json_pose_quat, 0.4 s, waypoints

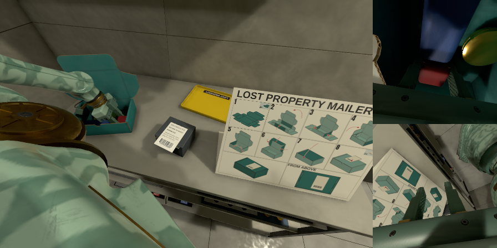R 477 -254 255, -4 37 -93, -99 -12 -1, 35. L 282 567 21, 26 -23 -94, 65 76 0, 46. Base. Head 45 50. Camera 187 55 513, 45 45 -77, 71 -71 0
{"right": {"position": [0.477, -0.254, 0.255], "rotation": [0.129, -0.736, 0.649, 0.140], "gripper": 0.035}, "left": {"position": [0.282, 0.567, 0.021], "rotation": [0.163, 0.339, 0.924, -0.062], "gripper": 0.046}, "base": [0.000, 0.000, 0.000], "head": [0.785, 0.872]}

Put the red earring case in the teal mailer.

{"left": {"gripper": 0.061}, "head": [0.782, 0.872]}
